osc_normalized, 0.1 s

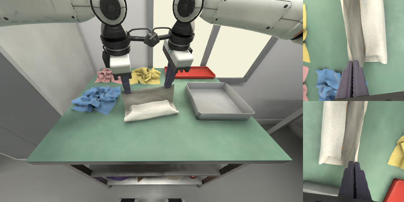R 519 -70 112, 23 5 -97, 95 22 23, 2. L 481 96 111, 22 5 -97, -95 -22 -23, 2. Base. Head 0 43. Camera 153 0 356, 73 0 -68, 0 -100 0

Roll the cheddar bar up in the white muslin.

[-0.078, -0.016, -0.006, 0.012, -0.043, -0.005, 0.96, -0.072, -0.018, -0.007, 0.011, -0.042, 0.000, 0.96, 0.000, 0.000, 0.000, 0.000, 0.000]
